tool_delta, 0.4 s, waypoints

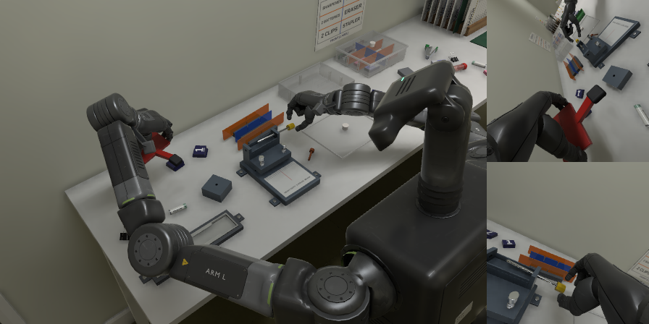R 112 779 987, -38 91 13, -52 -33 79, 16, tips 16 25 124, 15 69 125, 6 43 74, -10 40 66, -21 39 59. L -268 712 823, -24 95 22, -67 0 -74, 86, tips 17 7 124, 23 -95 126, 6 -94 125, -10 -43 56, -22 -41 51. Base. Camera 869, -3 69 73, 100 5 0

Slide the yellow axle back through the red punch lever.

R501499515500500500491t499506500i501492500m500500500r500500500l500500500 L500500499500500500485t499454499i498527500m500522497r500501500l501501501 B500500500
